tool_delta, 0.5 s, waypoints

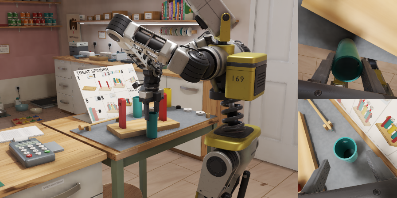R -36 389 1774, -54 82 -20, -34 1 94, 70. L 10 422 1434, 0 100 1, 71 0 71, 49. Base. Camera 1390, 0 23 97, 100 1 0

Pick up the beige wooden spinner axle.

R500500500 L500500504500500500495 B500500500
